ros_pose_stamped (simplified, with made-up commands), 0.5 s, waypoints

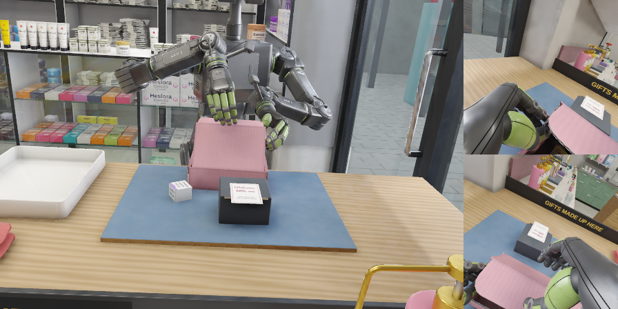R 568 -178 1063, 13 23 -96, 95 -30 5, 60, tips 15 9 124, 21 84 125, 4 84 125, -12 85 122, -28 87 109. L 592 -78 992, 60 -59 -54, -76 -64 -13, 0, tips 16 -36 124, 22 -53 126, 4 -49 123, -12 -46 121, -27 -49 109. Base. Camera 1586 -534 1357, -88 31 -35, 31 95 6
right_pose: {position: {x: 0.5678, y: -0.1782, z: 1.0628}, orientation: {x: -0.797, y: -0.589, z: -0.122, w: 0.057}}
right_gripper: {position: 0.0603}
right_thumb: {thumb_x: 0.0151, thumb_y: 0.0089, thumb_z: 0.1245}
right_index: {index_x: 0.0207, index_y: 0.0842, index_z: 0.1253}
right_middle: {middle_x: 0.0040, middle_y: 0.0843, middle_z: 0.1254}
right_ring: {ring_x: -0.0124, ring_y: 0.0847, ring_z: 0.1218}
right_little: {little_x: -0.0275, little_y: 0.0867, little_z: 0.1091}
left_pose: {position: {x: 0.5921, y: -0.0782, z: 0.9921}, orientation: {x: 0.783, y: -0.397, z: 0.455, w: 0.147}}
left_gripper: {position: 0.0001}
left_thumb: {thumb_x: 0.0160, thumb_y: -0.0361, thumb_z: 0.1244}
left_index: {index_x: 0.0223, index_y: -0.0529, index_z: 0.1265}
left_middle: {middle_x: 0.0044, middle_y: -0.0494, middle_z: 0.1232}
left_ring: {ring_x: -0.0122, ring_y: -0.0459, ring_z: 0.1208}
left_little: {little_x: -0.0273, little_y: -0.0492, little_z: 0.1094}
base: {forward: 0.0000, left: 0.0000, turn_left: 0.000}

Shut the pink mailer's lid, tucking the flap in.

right_pose: {position: {x: 0.5678, y: -0.1783, z: 1.0571}, orientation: {x: -0.798, y: -0.588, z: -0.123, w: 0.057}}
right_gripper: {position: 0.0602}
right_thumb: {thumb_x: 0.0152, thumb_y: 0.0083, thumb_z: 0.1244}
right_index: {index_x: 0.0207, index_y: 0.0840, index_z: 0.1253}
right_middle: {middle_x: 0.0041, middle_y: 0.0842, middle_z: 0.1254}
right_ring: {ring_x: -0.0123, ring_y: 0.0841, ring_z: 0.1218}
right_little: {little_x: -0.0273, little_y: 0.0867, little_z: 0.1091}
left_pose: {position: {x: 0.5901, y: -0.0778, z: 0.9894}, orientation: {x: 0.784, y: -0.401, z: 0.451, w: 0.148}}
left_gripper: {position: 0.0023}
left_thumb: {thumb_x: 0.0163, thumb_y: -0.0340, thumb_z: 0.1245}
left_index: {index_x: 0.0226, index_y: -0.0553, index_z: 0.1266}
left_middle: {middle_x: 0.0044, middle_y: -0.0514, middle_z: 0.1232}
left_ring: {ring_x: -0.0122, ring_y: -0.0479, ring_z: 0.1208}
left_little: {little_x: -0.0273, little_y: -0.0512, little_z: 0.1094}
